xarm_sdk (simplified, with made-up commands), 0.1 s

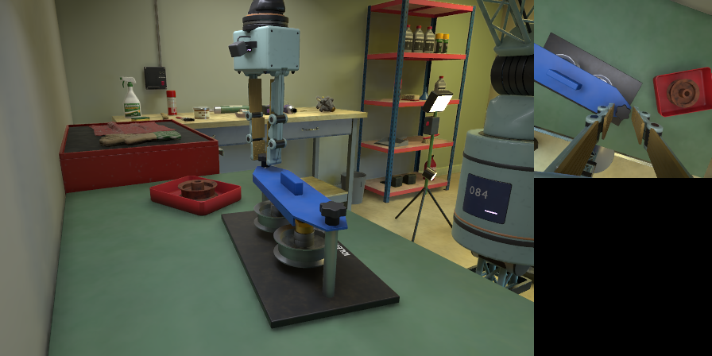R 785 -95 161, 0 0 -100, 18 -98 0, 44. Camera 1119 573 314, -43 -86 -28, -89 45 0
arm.set_servo_cartesian([784.7, -95.1, 160.5, 179.8, 0.1, 10.6])
arm.set_gripper_position(213)

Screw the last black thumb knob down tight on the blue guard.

arm.set_servo_cartesian([784.5, -95.1, 160.8, 179.8, 0.1, 31.2])
